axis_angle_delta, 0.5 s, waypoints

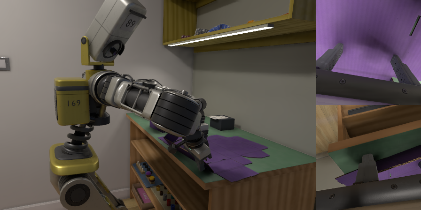R 354 -281 26, 40 16 -90, 1 98 17, 0. L 500 -57 15, 0 0 -100, 1 100 0, 100. Base. Camera -158 -912 400, 45 88 -17, 89 -45 2

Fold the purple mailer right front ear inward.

right position: 0.2 0.5 -0.1; rotation: 0.38 -0.88 -0.27 0.3; gripper: 0.0
left position: 0.0 0.1 -1.2; rotation: -0.21 0.96 -0.17 0.1
base: 0.0 0.0 0.0
